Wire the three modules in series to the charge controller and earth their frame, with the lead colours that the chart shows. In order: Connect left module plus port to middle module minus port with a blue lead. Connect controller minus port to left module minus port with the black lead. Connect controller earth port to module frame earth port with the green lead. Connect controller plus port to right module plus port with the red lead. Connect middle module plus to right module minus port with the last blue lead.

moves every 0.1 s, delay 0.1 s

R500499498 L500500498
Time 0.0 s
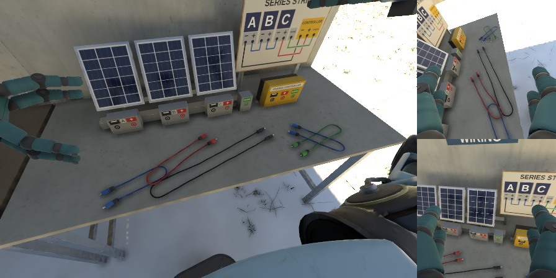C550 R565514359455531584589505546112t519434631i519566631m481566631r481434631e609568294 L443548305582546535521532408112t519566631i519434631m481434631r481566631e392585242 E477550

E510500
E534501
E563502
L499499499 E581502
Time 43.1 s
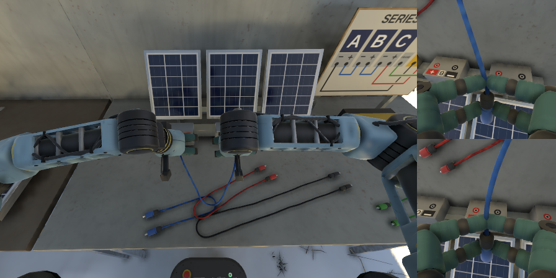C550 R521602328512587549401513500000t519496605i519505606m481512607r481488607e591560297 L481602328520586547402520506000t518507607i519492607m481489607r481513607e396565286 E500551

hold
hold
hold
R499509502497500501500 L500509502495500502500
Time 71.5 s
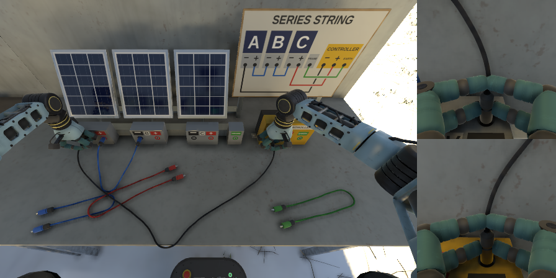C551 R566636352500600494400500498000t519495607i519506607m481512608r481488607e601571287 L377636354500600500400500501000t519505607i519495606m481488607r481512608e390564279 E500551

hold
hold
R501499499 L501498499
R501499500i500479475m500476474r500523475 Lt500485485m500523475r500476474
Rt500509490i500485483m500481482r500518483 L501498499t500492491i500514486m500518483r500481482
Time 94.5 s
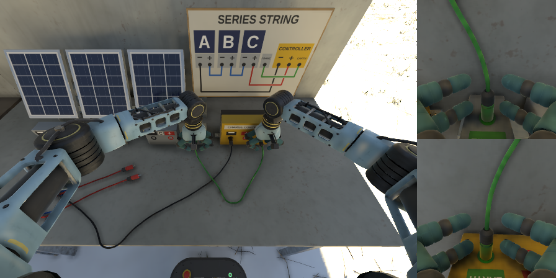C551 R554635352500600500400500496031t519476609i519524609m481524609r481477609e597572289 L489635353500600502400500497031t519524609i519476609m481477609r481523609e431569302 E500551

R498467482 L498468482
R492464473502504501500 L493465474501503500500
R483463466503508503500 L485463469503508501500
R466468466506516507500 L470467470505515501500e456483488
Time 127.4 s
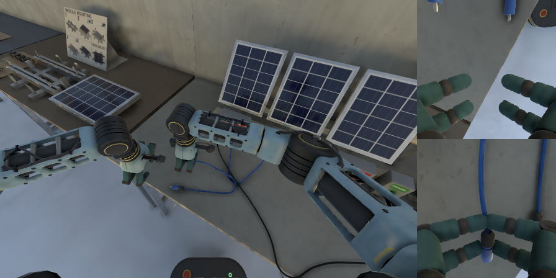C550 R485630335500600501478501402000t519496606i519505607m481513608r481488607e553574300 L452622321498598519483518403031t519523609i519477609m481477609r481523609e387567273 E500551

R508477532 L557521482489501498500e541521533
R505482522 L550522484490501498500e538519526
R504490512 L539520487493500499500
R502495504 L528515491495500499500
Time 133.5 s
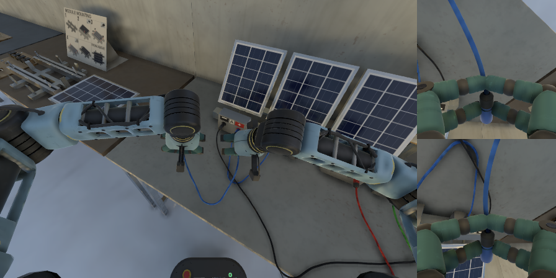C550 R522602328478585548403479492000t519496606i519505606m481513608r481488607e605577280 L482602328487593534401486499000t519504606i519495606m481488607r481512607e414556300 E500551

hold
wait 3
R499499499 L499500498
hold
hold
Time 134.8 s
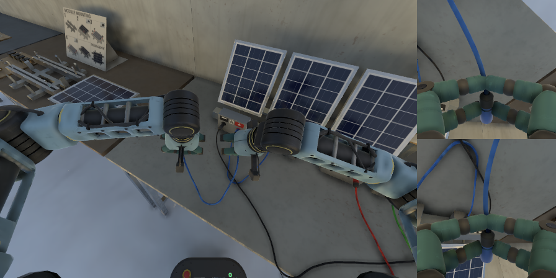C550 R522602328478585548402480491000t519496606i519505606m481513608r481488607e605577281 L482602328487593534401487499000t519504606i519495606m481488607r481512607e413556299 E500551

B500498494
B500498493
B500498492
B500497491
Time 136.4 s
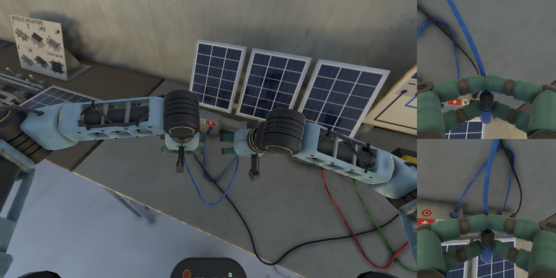C550 R522602328478585548403479491000t519496606i519505606m481513608r481488607e604577281 L482602328487593534401487499000t519504606i519495606m481488607r481512607e413556299 E500551

B500494482
B499494483
B499494483
B500494483
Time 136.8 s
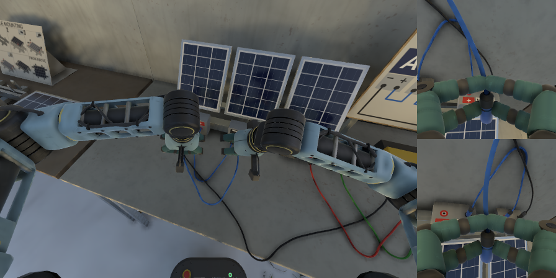C551 R522602328478585547403479491000t519496606i519505606m481513608r481488607e604577281 L482602328487593534401487499000t519504606i519495606m481488607r481512607e413556299 E500551

B500495483
B500495483
R499500499 B500495484
B500495485
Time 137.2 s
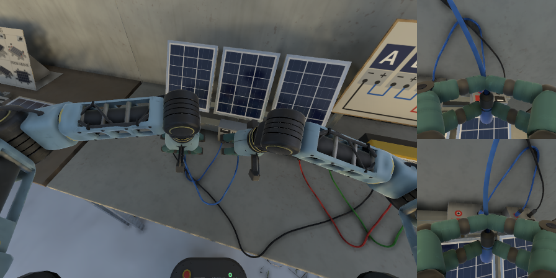C550 R522602328478585548403479491000t519496606i519505606m481513608r481488607e604577281 L482602328487593534401487499000t519504606i519495606m481488607r481512607e413556299 E500551

B500495486
B500495486
B500496487
B500497488
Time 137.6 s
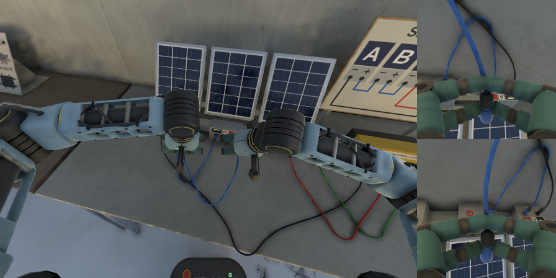C550 R522602328478585548403479491000t519496606i519505606m481513608r481488607e604577281 L482602328487593534401487499000t519504606i519495606m481488607r481512607e413556299 E500551

B500497490
B500497491
B500497492
B500497493
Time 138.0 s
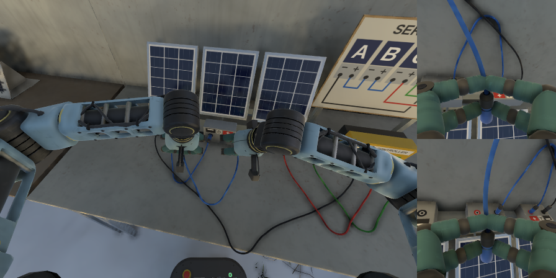C550 R522602328478585548403479491000t519496606i519505606m481513608r481488607e605577281 L482602328487593534401487499000t519504606i519495607m481488607r481512607e414556299 E500551

B500498494
B500499495
B500499497
B500499498
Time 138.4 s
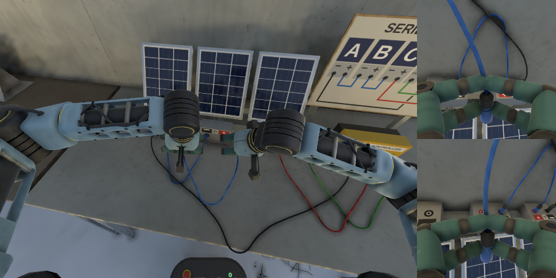C550 R522602328478585548403479491000t519496606i519505606m481513608r481488607e604577281 L482602328487593534401487499000t519504606i519495607m481488607r481512607e413556299 E500551

B500499496
B500495484
B500489467
R503499499500500500500 B499485453
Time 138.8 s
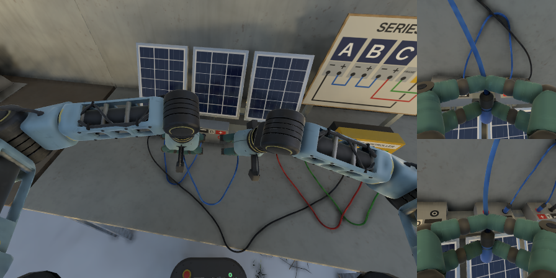C550 R523602328478585548402480492000t519496606i519505606m481513608r481488607e605577282 L482602328488593534401487499000t519504606i519495607m481488607r481512607e413556298 E500551

R505500499 L505499499 B499483450
B499485456
R499499498 B500491472
hold
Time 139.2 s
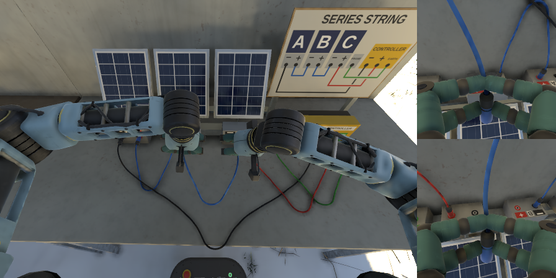C551 R522602328478585547403479492000t519496606i519505606m481513608r481488607e601577282 L481602328487593534401486499000t519504606i519495607m481488607r481512607e410556298 E500551

hold
hold
hold
hold
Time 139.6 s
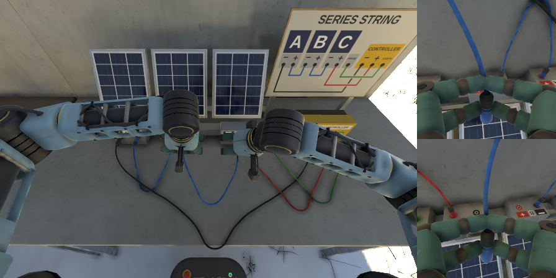C551 R522602328478585547402480492000t519496606i519505606m481513608r481488607e605577281 L482602328487593534401487499000t519504606i519495607m481488607r481512607e414556299 E500551

hold
hold
hold
R497509503495500497500 L498509502497500498500
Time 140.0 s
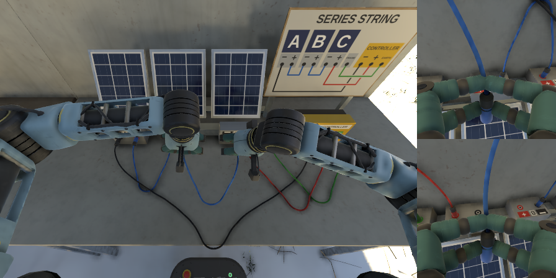C550 R522602328478585547402480491000t519496606i519505606m481513608r481488607e604577281 L482602328487593534401487499000t519504606i519495607m481488607r481512607e413556299 E500551

R497520507488500495500 L500520506493500497500
R497534513480500491500 L501535512487500495500
R496545517475500488500 L501546517484500493500
R496549520473500487500 L500550519483500492500i500522475
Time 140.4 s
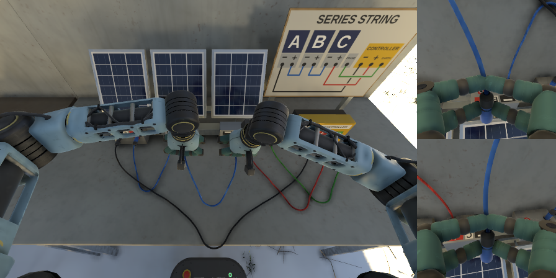C550 R522609330483592536401484494000t519496606i519505606m481513608r481488607e600578285 L482609330490596527401489500000t519504606i519495607m481488607r481512607e413559299 E500551

R495548520475500488500 L499549520484501492500
R496542520480500491500 L499543520487501494500
R498536520486500494500 L500536520491500496500
R500528520493500496500 L501528520
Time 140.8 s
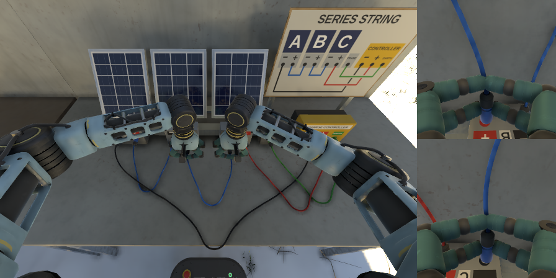C551 R521626337497600505400497497000t519496606i519505606m481513608r481488607e586580292 L483626337498600506400498502000t519504606i519495607m481488607r481512607e416567298 E500551

R501521518 L501522518499500499500
R501513512 L500513512i500522474
hold
hold
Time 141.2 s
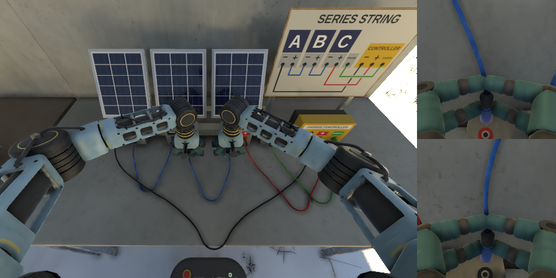C551 R521635344501600498400501497000t519496606i519505606m481513608r481488607e578581294 L483635344500600501400500502000t519504606i519495607m481488607r481512607e421571299 E500551

R500499499 L500499499
hold
R500499500 L500499501
R500499506500499501500 L501499506500499500500
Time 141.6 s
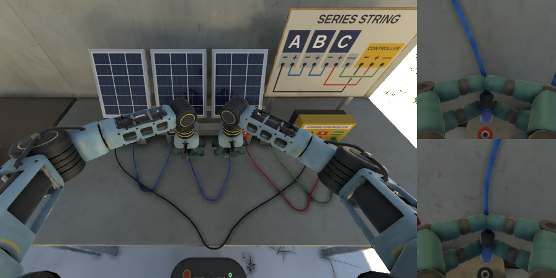C551 R521636344501600499400501497000t519496606i519505606m481513608r481488607e578581294 L483636344500600502400500502000t519504606i519495607m481488607r481512607e421571299 E500551

R501499512 L501499512
R501499515501499501500 L501499514
R501499513 L501499514500499500500
R501499511 L501499511
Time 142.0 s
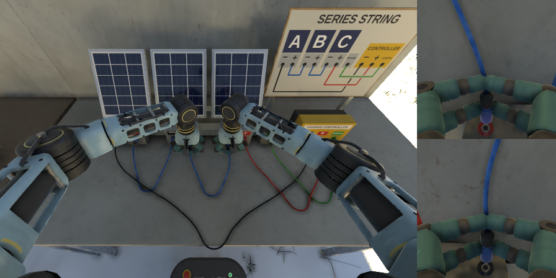C551 R521636348499600499400499496000t519496606i519505606m481513608r481488607e576580295 L483636349500600502400500501000t519504606i519495607m481488607r481512607e423571299 E500551

R500499509 L500499509
R500499509 L500499509500500500500
R500499510 L500499510
R500500512 L499499512
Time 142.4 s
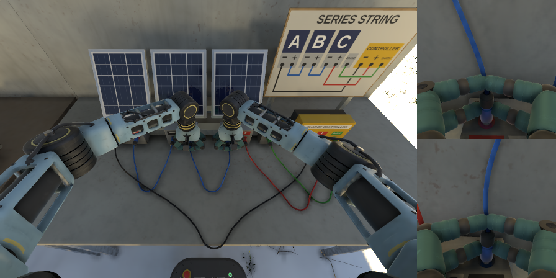C550 R521635352499600499400499496000t519496606i519505606m481513608r481488607e574579297 L483636353500600501400500500000t519504606i519495607m481488607r481512607e426570301 E500551

R500500513 L499500513
L500500511
R500499509
Rm500476473
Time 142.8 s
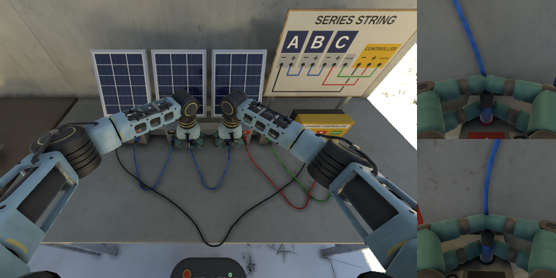C550 R521636356499600500400499496000t519496606i519505606m481513608r481488607e572579300 L483636356500600501400500500000t519504606i519495607m481488607r481512608e429571304 E500551

hold
hold
R500499505 L500499505500500500500
R500499501500500500500 L500499501
R500499498 L500499499e495496500
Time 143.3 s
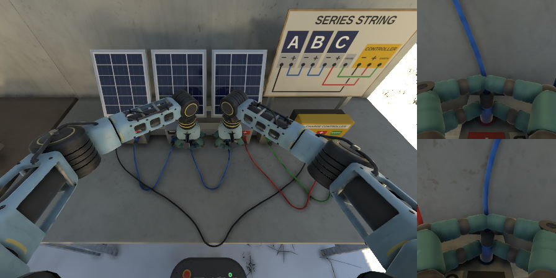C550 R521636355499600500400499496000t519496606i519505606m481512608r481488607e572579299 L483636355500600502400500500000t519504606i519495607m481488607r481512608e429571303 E500551

R500499497 L500499497
R500499497
hold
hold
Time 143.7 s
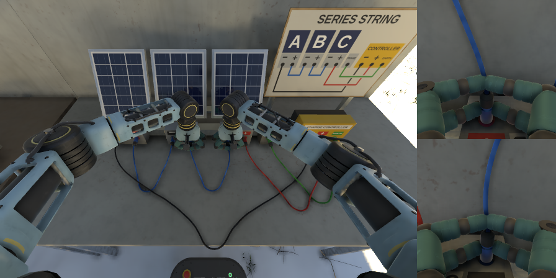C551 R521636352499600500400499496000t519496606i519505606m481512608r481488607e574579296 L483636353500600502400500500000t519504606i519495607m481488607r481512607e427570301 E500551

R500499499 L500499499
R500499500t500514486i500479476m500476474 L500499501t500486487i500521474
Rt500508492i500486485m500481483r500518484 Lt500493492i500515483m500518483r500481482
R500499500t500493500i500502497m500496495r500503496 Lt500507500i500498496m500503496r500496495
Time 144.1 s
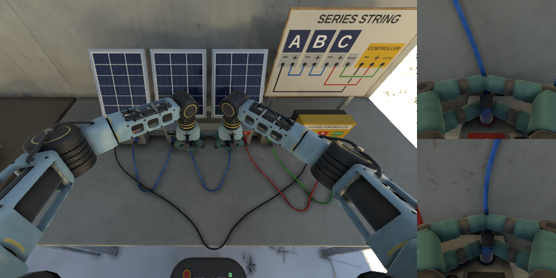C551 R521635352499600500400499496000t519496606i519505606m481512608r481488607e574579296 L483636353500600502400500500000t519504606i519495607m481488607r481512607e427570301 E500551

Rt500482503i500516502m500509501r500490502 Lt500518503i500484501m500490501r500509501
Rt500482503i500518503m500511501r500488502 Lt500519504i500481503m500488502r500511502
R500499500i500518504m500511502r500489502 Lt500518504i500482503m500488502r500511501
Ri500508502m500506501r500494501 Lt500509502i500492502m500494502r500506501
